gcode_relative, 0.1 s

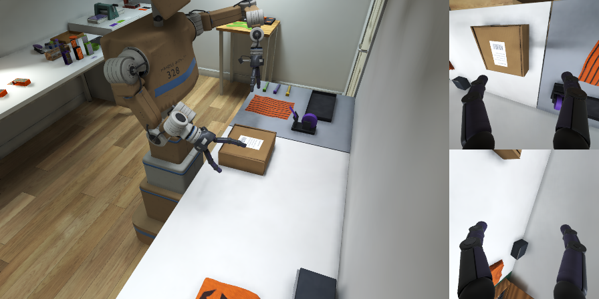R 446 -286 222, 78 22 -58, 53 26 81, 126, tips 0 -74 146, 0 74 147. L 390 194 261, 15 -35 -92, -4 93 -36, 126, tips 0 75 146, 0 -74 147. Base. Camera 731 -1049 947, -29 71 -64, 93 38 0

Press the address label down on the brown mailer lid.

M2
